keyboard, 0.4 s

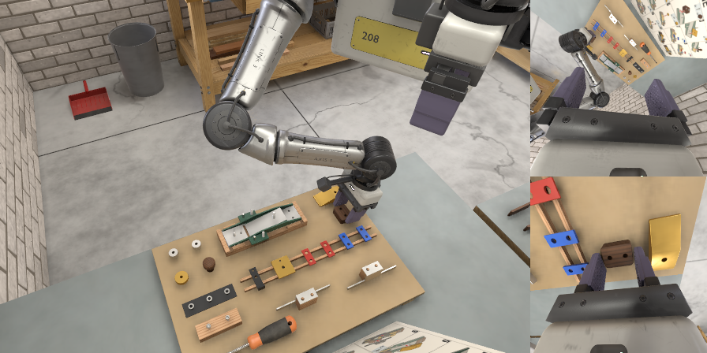R 206 762 541, -22 97 -9, -41 0 91, 46. L 211 275 360, 0 100 0, -53 0 -85, 94. Base. Camera 808, 0 76 65, 100 0 0

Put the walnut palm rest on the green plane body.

R> x9
